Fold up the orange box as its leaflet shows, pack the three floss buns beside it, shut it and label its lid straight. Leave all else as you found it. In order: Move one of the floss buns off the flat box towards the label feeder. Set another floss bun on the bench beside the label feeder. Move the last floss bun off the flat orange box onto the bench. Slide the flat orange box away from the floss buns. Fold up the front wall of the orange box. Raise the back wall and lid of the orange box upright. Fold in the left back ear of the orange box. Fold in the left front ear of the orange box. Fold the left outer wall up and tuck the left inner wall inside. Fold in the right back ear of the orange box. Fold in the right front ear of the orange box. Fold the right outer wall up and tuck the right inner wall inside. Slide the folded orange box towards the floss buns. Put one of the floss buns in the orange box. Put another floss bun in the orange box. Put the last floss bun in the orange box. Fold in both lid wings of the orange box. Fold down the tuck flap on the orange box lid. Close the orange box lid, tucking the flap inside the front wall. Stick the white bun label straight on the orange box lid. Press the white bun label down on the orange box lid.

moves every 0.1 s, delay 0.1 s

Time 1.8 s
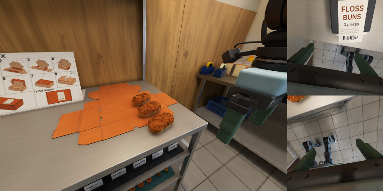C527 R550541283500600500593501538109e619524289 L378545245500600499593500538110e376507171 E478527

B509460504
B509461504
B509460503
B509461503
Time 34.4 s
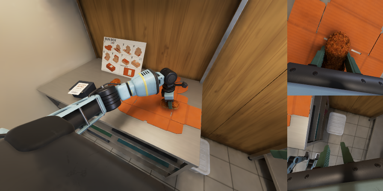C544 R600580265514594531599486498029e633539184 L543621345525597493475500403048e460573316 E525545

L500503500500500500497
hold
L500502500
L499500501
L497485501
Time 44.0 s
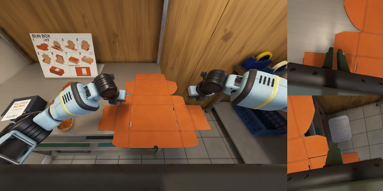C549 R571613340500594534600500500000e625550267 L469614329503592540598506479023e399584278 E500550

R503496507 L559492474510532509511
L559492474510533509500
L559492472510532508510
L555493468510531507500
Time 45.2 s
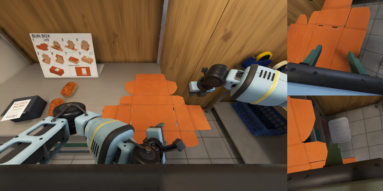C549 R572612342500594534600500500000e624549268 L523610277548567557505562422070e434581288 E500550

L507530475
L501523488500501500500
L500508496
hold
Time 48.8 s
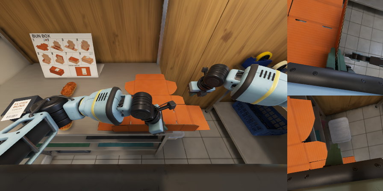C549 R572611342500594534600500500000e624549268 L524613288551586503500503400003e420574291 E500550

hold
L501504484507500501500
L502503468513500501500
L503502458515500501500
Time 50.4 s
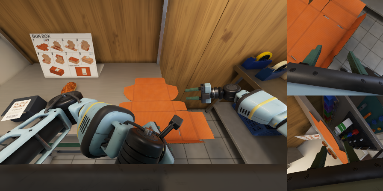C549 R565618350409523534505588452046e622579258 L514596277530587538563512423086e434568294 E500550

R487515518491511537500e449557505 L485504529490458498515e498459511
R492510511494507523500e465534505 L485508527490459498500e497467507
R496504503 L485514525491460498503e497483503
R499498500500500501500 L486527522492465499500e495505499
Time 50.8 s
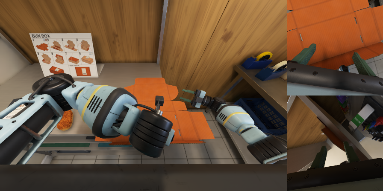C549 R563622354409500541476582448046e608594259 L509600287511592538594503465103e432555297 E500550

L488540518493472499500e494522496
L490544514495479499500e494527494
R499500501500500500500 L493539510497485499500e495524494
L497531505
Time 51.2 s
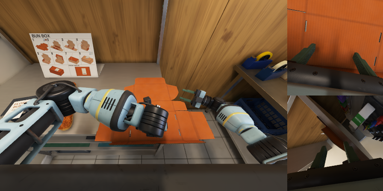C549 R562621354409500541477582447046e608594259 L505616293500595533600500498103e430564295 E500550

L499524501500498500503
L500512500
hold
hold
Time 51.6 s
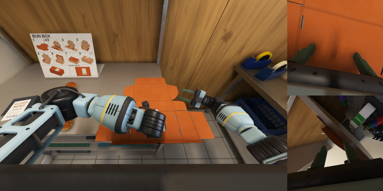C549 R562622354409500541477582447046e608594259 L505621294500594533600500500105e430567295 E500550

hold
hold
hold
R492500513500499500497
R483500524e468501528
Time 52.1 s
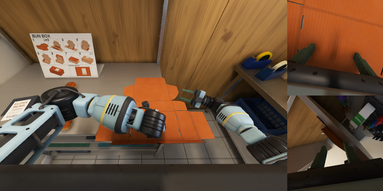C549 R561622356408500540477582447044e606594262 L505621294500594533600500500105e430567295 E500550

R473500525500499500500e464502525
R469502517500500500497e472503517
R469500514e479501512
R471498513502499499500e481499513
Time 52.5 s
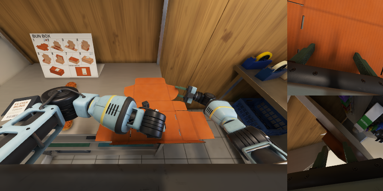C549 R549622364408499539477582447040e593595270 L505621294500594533600500500105e430567295 E500550

R481489507512495498500e484493516
R492479500524491496500
R498472497530489495500
R498473496531489495500
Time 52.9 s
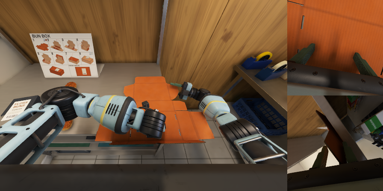C549 R543614365404495528487595472040e587589278 L505621294500594533600500500105e430567295 E500550

R498473493531489495500
R498473489531490494500
R499474487531490494500
R499475486531490494500 L499507500
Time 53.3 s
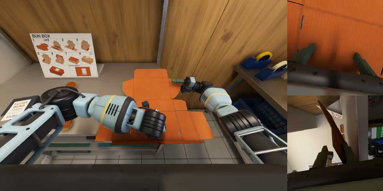C549 R542603360401495510497599517040e587584281 L505621294500594533600500500105e430567295 E500550

R499474486531490494500
R499475485532490494500e517495495
R499477483531491493500e520496493
R499478481530491492500e521498490
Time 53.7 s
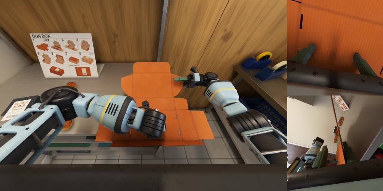C549 R542592354400505496501580560040e594583279 L505620294500594533600500500105e430567295 E500550

R499480477530491491500
R498482474530491489500
R498481473530492489500
R498482473529492489495
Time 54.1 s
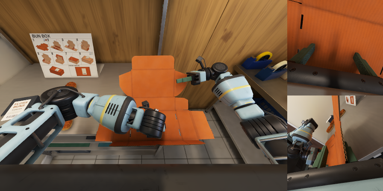C549 R541584343403524490502546589040e604583273 L505620294500594533600500500105e430567295 E500550

R497484471528492487500
R496485469527494485488e527491482
R496487466526496484500e529488479
R496490466520497484489
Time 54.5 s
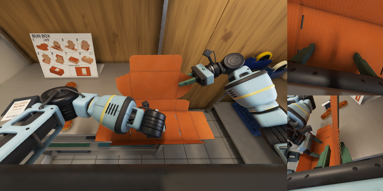C549 R540577328414551498500503600019e616579265 L505621294500594533600500500105e430567295 E500550

R495492479502498489500
R496495495484499495500
R497498503484499498500
hold
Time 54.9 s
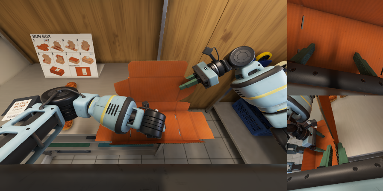C549 R538575325418557490499516599015e616576267 L505621294500594533600500500105e430567294 E500550

hold
hold
R499499492507500501500
R497498485512500501484
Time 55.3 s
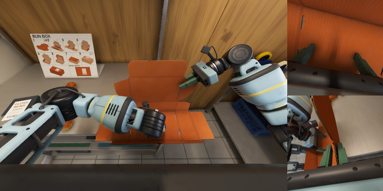C549 R538575323418557492498512599015e617576266 L505621294500594533600500500105e430567295 E500550

R497498487509500500500
hold
hold
R499501498
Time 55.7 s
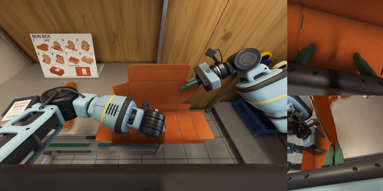C549 R538575320418557497499503600002e619576263 L505621294500594533600500500105e430567295 E500550

R499504486
R499509473499499500500
R499516467
R499522470
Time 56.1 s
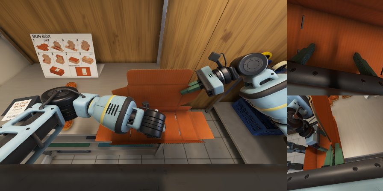C549 R538577310418557499499500600002e624577256 L505621294500594533600500500105e430567295 E500550

R499519481
R499512495
R498500508
R498492516
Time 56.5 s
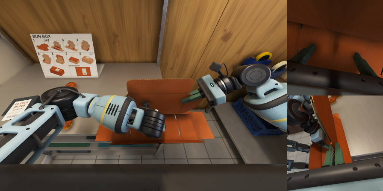C549 R538579308418557497498503600002e625578253 L505621294500594533600500500105e430567295 E500550

R498490521
R498493523e490496519
R498495524
R498498523
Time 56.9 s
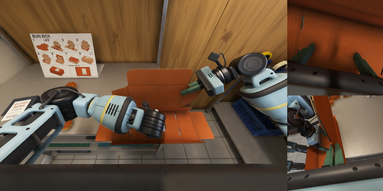C549 R538575317418557496498504600002e621576261 L505621294500594533600500500105e430567295 E500550

R498499516
hold
hold
R499500502
L499505500
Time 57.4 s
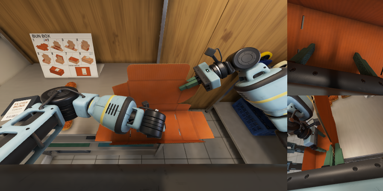C549 R538574320418557496498504600002e619576263 L505621294500594533600500501105e430567295 E500550

L498497500
R498500501 L493488502500500500474
R491500499501501500500 L475485506498500497500
R484500496 L457489509496500494460e441491492
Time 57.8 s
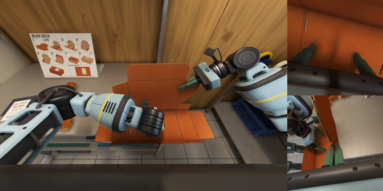C549 R536574320418557496498504600002e618576264 L500617295501595532600499501089e424565294 E500550

R479500495500501500500 L445493511495500493465e428490484
R479500495500501500500 L445493511495500492460e428490476
R480501495 L445494510496500491473e426492466
R481501495500501501500 L445495510498500488473e427492455
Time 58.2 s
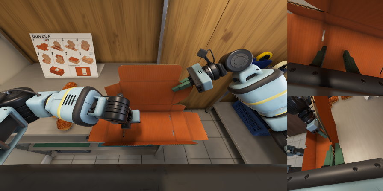C549 R527574318418557497499504600002e616578266 L477614300513596525599486501033e393561285 E500550

R488500496 L445498510501499485500e428492443
L445499510502498483488
R500500500 L447499510503498482500
L449499512503498481495
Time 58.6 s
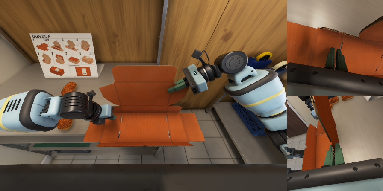C549 R525574317418557498500504600002e615578267 L455613304535589527593463503005e365557258 E500550

L459497520504498478500
L472495529506497476500
L485495535507497476500
L493495537508497477500
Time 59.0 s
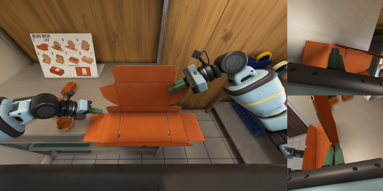C549 R525574317418557498500504600002e615578267 L442611315562570535574433502000e356554242 E500550

L497495531507497481500e503515500
L498498516e502512500
L500500504501499497500
hold
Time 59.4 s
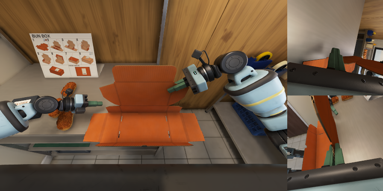C549 R525574317418557498500504600002e615578266 L441610323572556541562421500000e357558241 E500550

hold
hold
R499500501 L500500501 B499500500
R499500503 L500500502 B498500500
R500500504 L500500503 B496500500
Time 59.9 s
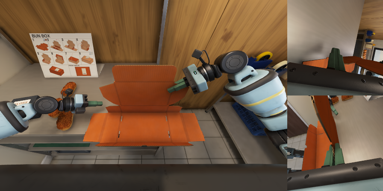C549 R524574318418557497500504600002e614578267 L441610324572556541561421500000e357558241 E500550

R500500505501501500500 L500500505 B495500500
R500500506 L500500506 B494500500
R500500507 L500500507 B493500500
R500500509 L500500509 B492500500
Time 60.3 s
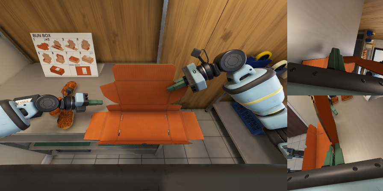C549 R524574320418557498501504600002e613578268 L441610326572556541562421500000e358559243 E500550

R500500510 L500499510 B490500500
R500500511 L500500510 B489500500
R500500511 L500500511 B488500500
R500500512 L500500512 B488500500
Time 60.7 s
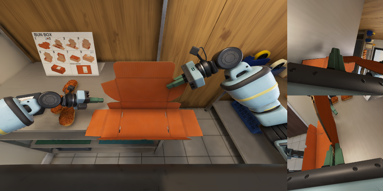C549 R524574325418557498501504600002e611577271 L441610331572556541561421500000e360561246 E500550

R500500514 L500500514 B487500500
R500500514 L500500514 B486500500
R500500515 L500500515 B485499500
R500500515 L500500515 B485499500
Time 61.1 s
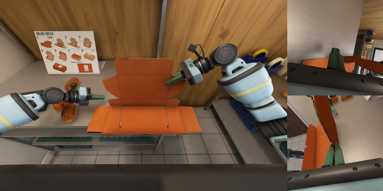C549 R525574330418557498501504600002e608576273 L441610336572556541561421500000e362563249 E500550

R500500516 L500500515 B484500500
R500501517 L500500516 B484500500
R499500516 L499500517 B483500500
R499500517 L500500518 B483500500
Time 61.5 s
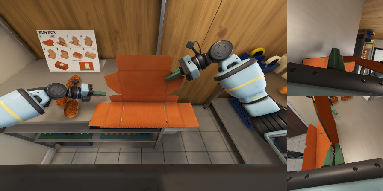C549 R525574337418557498501504600002e604575277 L441610343572556541561421500000e365565254 E500550

R500500517 L500500517 B483500500
R500500517 L500500517 B483500500
R500500517 L500500517e509500513 B483500500
R500500517 L500500517 B483500500
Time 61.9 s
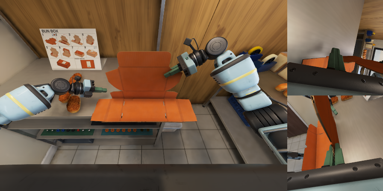C549 R525574344418557498501504600002e600573280 L441610351572556541561421500000e369566259 E500550

R500500517 L500500517 B483500500
R500501517 L500501516 B483499500
R500500516 L499500515 B484499500
R500500516 L500500515 B485500501
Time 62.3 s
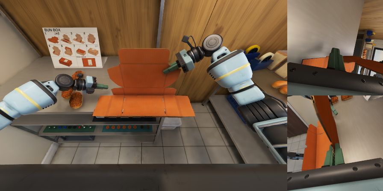C549 R525574352418557498501504600002e595570284 L441610358572556541561421500000e374568265 E500550

R500500515 L500500516 B485500500
R499500514 L499500515 B486500500
R500500514 L501500513 B486500500
R500501513 L501500513 B487500500
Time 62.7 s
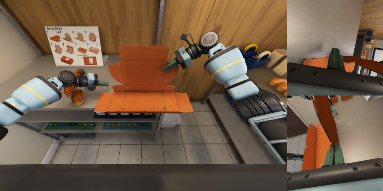C549 R525574358418557498501504600002e590566288 L441610364572556541562421500000e378569269 E500550

R500500512 L500501511499500500500 B488500500
R500500511 L500500511 B489500500
R500500510 L499500510 B490500500
R500500509 L500500509 B491500500
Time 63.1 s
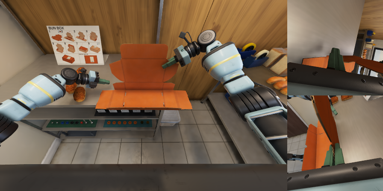C549 R525574363418557499501503600002e586563291 L441610370572556540561421500000e382569274 E500550

R500501508 L500500508 B492500500
R500501507 L500500506 B494500500
R500500506 L500501505 B495500500
R500500505 L500501505 B496500500
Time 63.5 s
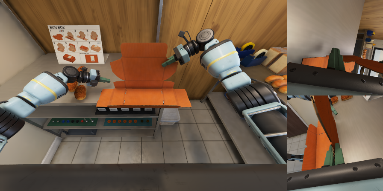C549 R525574366418557499501504600002e583560293 L441610373572556540562421500000e385569276 E500550

R500500503500500500500 B497500500
L500500502
hold
R499501501
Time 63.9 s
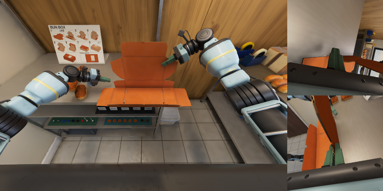C549 R525574367418557499501504600002e582559293 L441610374572556540562421500000e386570277 E500550

L500500500
hold
hold
R500504504500500498500 L519504502
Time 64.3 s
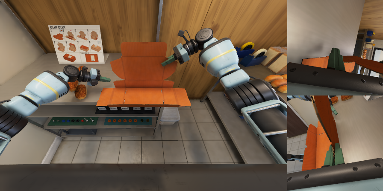C549 R524574367418557498501504600002e581559294 L441610374572556540562421500000e386569277 E500550

R501508506500500496500 L536507502
R501508505 L535508493501500498500
R501508503501501496500 L521506482
L512503472502499503500
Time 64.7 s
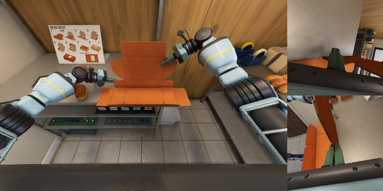C549 R524574369418557498501504600002e579557295 L453613370573555541560420500000e387572276 E500550

L511500468502498510500e474480487
L511500473501499519500
L511500482500501527500
L512500488498501532500
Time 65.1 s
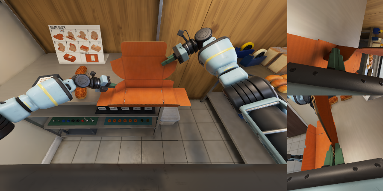C549 R525574369418558498501504600002e579557295 L457613360560568543575434499000e380561276 E500550

L514500490498500534500
L519500491498500534500
L525499492497500534500
L531499498497500528500e557483533
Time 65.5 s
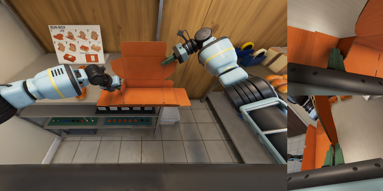C549 R525574369418558498501504600002e579557295 L464613355520589542598478499000e395552288 E500550

L536499507498500519500e558489526
L533500517500500510500e550496518
L527500526502500504500
L516501521
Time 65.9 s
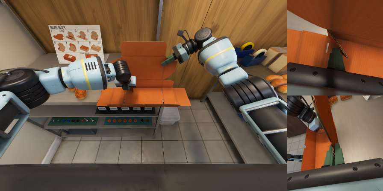C549 R524574369418558499501504600002e579557295 L478613361497591542600504499000e416549297 E500550

hold
R501508501
hold
hold
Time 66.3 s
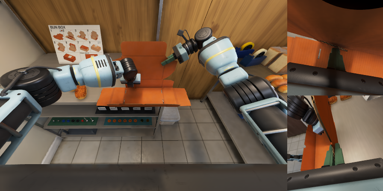C549 R525574369418558499501503600002e580557295 L480613363497591542600503499000e419550297 E500550

hold
L501501502
hold
hold
L500501502
